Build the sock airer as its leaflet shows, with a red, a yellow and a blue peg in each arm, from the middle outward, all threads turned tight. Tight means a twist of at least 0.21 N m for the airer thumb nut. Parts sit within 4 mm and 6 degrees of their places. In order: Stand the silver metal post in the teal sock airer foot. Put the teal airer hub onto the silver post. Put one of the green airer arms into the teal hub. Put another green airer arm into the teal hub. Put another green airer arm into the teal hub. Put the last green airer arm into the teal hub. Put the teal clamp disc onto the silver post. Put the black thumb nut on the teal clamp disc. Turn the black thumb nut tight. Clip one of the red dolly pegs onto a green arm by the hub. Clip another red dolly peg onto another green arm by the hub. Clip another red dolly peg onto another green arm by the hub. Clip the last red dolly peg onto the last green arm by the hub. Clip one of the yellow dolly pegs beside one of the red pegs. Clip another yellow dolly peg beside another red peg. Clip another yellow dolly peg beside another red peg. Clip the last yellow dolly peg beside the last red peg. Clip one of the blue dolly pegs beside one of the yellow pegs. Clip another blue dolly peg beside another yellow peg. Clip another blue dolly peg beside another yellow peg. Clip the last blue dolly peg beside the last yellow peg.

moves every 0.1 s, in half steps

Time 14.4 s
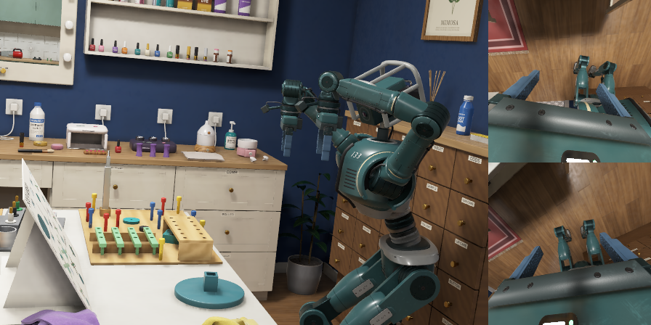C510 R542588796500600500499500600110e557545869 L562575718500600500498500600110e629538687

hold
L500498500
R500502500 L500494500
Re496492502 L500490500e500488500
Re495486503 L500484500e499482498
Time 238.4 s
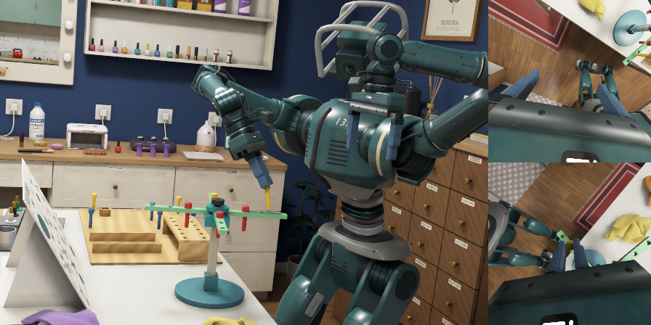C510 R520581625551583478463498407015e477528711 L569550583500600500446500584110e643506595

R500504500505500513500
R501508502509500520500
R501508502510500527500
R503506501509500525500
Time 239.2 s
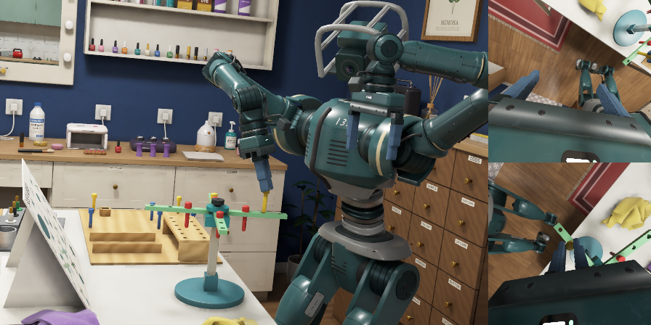C510 R520584625530594486464498407015e484519705 L569550583500600500446500584110e643506595

R501512502
R500510500
R500510500
R500510500
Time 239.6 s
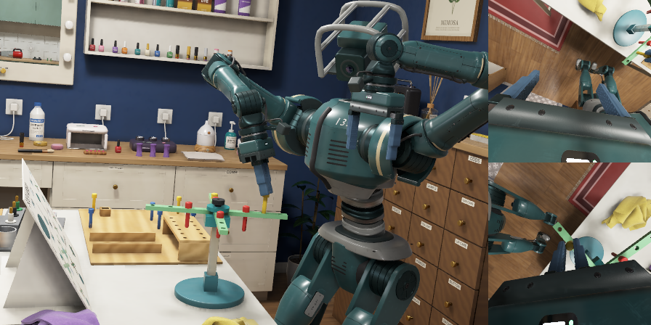C510 R520587625530594486464498407015e484520704 L569550583500600500446500584110e643506595

R500512500
R500512500
R500512500
R501512502
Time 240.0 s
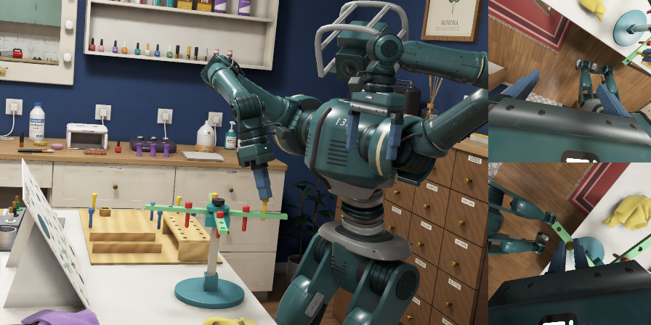C510 R520589625530594486464497407015e483521704 L569550583500600500446500584110e643506595

R501512502
R500510500
R500510500
R500510500
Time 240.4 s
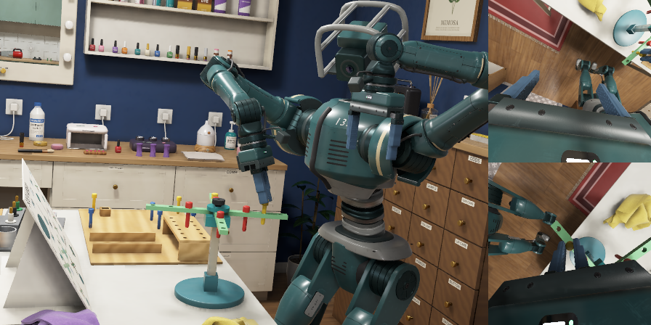C510 R521592626530594486464498407015e483522704 L569550583500600500446500584110e643506595

R500510500
R500512500
R500512500
R500512500
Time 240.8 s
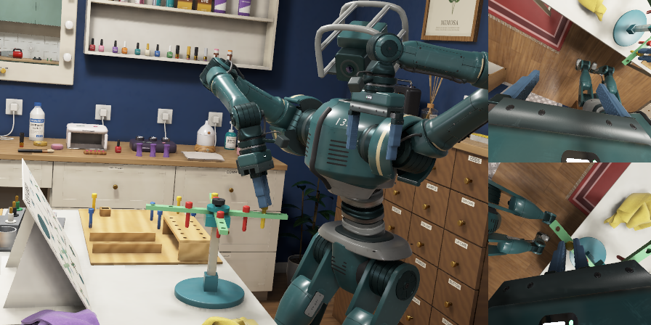C510 R520594626530594486464497407015e483523703 L569550583500600500446500584110e643506595

R499510503
R499510503
R500510500
hold
